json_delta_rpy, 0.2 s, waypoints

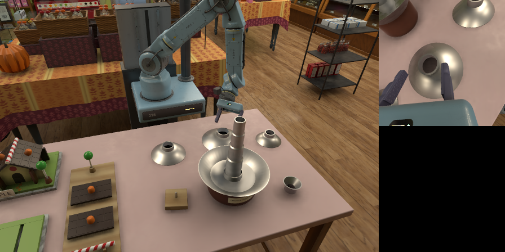R 385 195 77, 58 -58 -58, -71 -71 0, 72. Base. Camera 1188 -168 676, -78 23 -59, 29 96 0

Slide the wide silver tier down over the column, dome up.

{"arm": {"position": {"x": 0.9, "y": -0.2, "z": -1.0}}, "base": {"forward": 0.0, "left": -0.1, "turn_left": 0.0}}
